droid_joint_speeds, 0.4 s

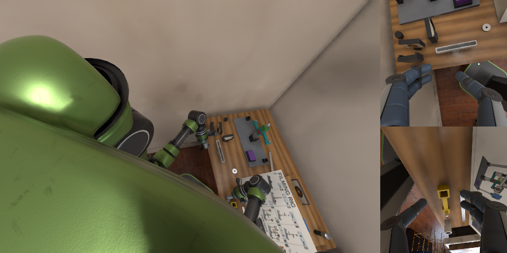R joints -1 -20 94 22 -110 61, 214 -208 80, -24 -21 -95, 61 -79 2, 64, tips 0 -41 145, 12 40 147, -12 40 147. L joints -1 -11 104 35 -109 29, 405 121 180, 32 -27 -91, -84 -52 -15, 46, tips 0 32 145, 12 -30 146, -12 -30 146. Torso joints 825. Base. Camera 81 36 1030, 35 25 -90, 58 -81 0

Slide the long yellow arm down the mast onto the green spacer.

[0.02, 0.00, -0.01, -0.02, 0.00, -0.03, 0.49, 0.000, 0.000, 0.000, 0.000, 0.000, 0.000, 0.000, 0.000, 0.000, 0.00, 0.00, 0.00, 0.00, 0.00, 0.00, 0.64, 0.000, 0.000, 0.000, 0.000, 0.000, 0.000, 0.000, 0.000, 0.000, 0.000, 0.000, 0.000, 0.000]
